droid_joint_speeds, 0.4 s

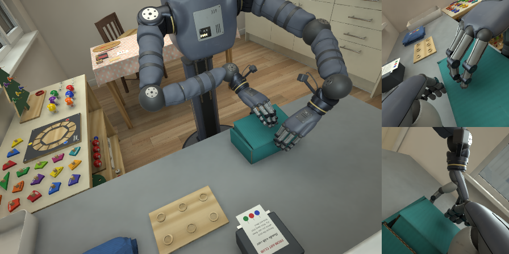R joints 59 23 -94 117 1 -83 86, 476 26 857, 31 7 -95, 92 23 32, 92, tips 15 -8 124, 21 98 126, 4 99 125, -12 99 121, -27 97 106. L joints 67 21 -77 58 106 -68 -54, 576 54 832, -20 -1 -98, -9 100 1, 72, tips 14 -3 124, 20 -90 125, 4 -90 125, -13 -91 122, -27 -91 109. Torso joints 686. Base. Camera 997 -373 1410, -74 17 -65, 36 92 -17

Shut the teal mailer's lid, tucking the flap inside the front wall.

[-0.01, 0.01, -0.02, 0.00, -0.15, 0.01, 0.03, 0.21, 0.000, 0.004, 0.000, 0.000, 0.000, 0.000, 0.000, 0.000, 0.000, 0.000, 0.000, 0.000, 0.000, 0.000, 0.000, -0.01, 0.03, 0.00, 0.05, 0.00, 0.00, 0.03, 0.25, 0.002, 0.000, 0.000, 0.003, -0.004, 0.002, 0.000, 0.000, 0.000, 0.000, 0.000, 0.000, 0.000, 0.000, 0.000, 0.000, 0.000, 0.000, 0.000]
